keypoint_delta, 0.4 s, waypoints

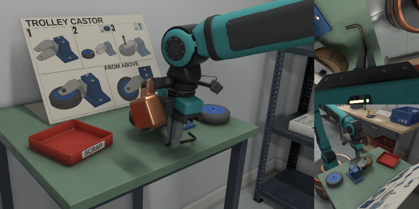R 51 338 693, -7 100 7, 53 9 -84, 6. Camera 1216, 1 34 94, 100 -4 0

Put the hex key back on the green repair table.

R492514507517504476518499490
